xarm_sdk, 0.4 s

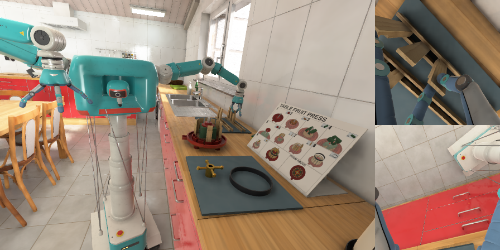R 372 -240 246, 1 0 -100, -13 99 0, 126, tips 0 -95 108, 95 0 109, 0 95 109, -93 0 110. L 144 835 108, -14 5 -99, 35 94 0, 5, tips 0 8 124, 92 0 112, 0 -10 124, -96 0 109. Base. Camera 1104 -155 416, -81 48 -32, 49 87 8
right.set_servo_cartesian([372.0, -240.4, 245.5, 180.0, 0.4, -172.8])
right.set_gripper_position(850)
right.move_thumb(0.0, -94.6, 107.7)
right.move_index(94.9, 0.0, 108.7)
right.move_middle(0.0, 95.1, 108.6)
right.move_ring(-92.8, 0.0, 110.1)
left.set_servo_cartesian([143.9, 835.3, 107.5, -179.9, -8.7, 159.4])
left.set_gripper_position(33)
left.move_thumb(0.0, 8.3, 123.6)
left.move_index(92.3, 0.0, 112.0)
left.move_middle(0.0, -10.0, 123.9)
left.move_ring(-95.8, 0.0, 109.0)
base.move(0.0, 0.0, 0.0)

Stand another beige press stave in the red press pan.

right.set_servo_cartesian([372.2, -240.3, 245.4, 180.0, 0.4, -172.8])
right.move_thumb(0.0, -94.7, 107.7)
right.move_index(95.2, 0.0, 108.5)
right.move_middle(0.0, 94.8, 108.9)
right.move_ring(-94.8, 0.0, 108.2)
left.set_servo_cartesian([150.6, 819.7, 163.2, -180.0, -8.7, 159.4])
left.set_gripper_position(0)
left.move_thumb(0.0, -6.9, 111.9)
left.move_index(86.8, 0.0, 115.7)
left.move_middle(0.0, 12.9, 106.8)
left.move_ring(-88.6, 0.0, 115.2)
